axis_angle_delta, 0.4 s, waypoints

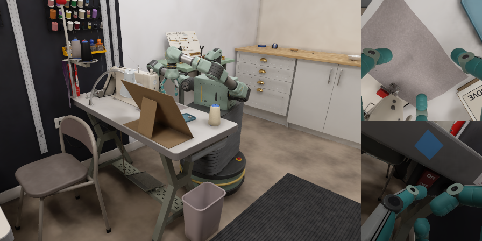R 137 -662 683, 95 -31 0, -31 -95 0, 10, tips 0 -1 147, 17 10 109, -16 9 108. L 402 -126 892, 0 0 -100, 44 90 0, 85, tips 0 50 146, 44 -26 146, -44 -26 146. Base. Camera 1755 817 1384, -77 -50 -39, -55 84 1

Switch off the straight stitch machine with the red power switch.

right position: -4.2 1.0 0.2; rotation: -0.27 -0.87 0.41 0.1; gripper: 1.0; thumb: 0.0 0.1 0.0; index: 0.0 0.1 0.0; middle: 0.0 0.0 0.0
left position: -0.1 0.0 0.1; rotation: -0.36 -0.93 -0.06 0.1; gripper: 8.5; thumb: 0.0 0.0 0.0; index: 0.0 0.0 0.0; middle: 0.0 0.0 0.0
base: 0.0 0.0 0.0
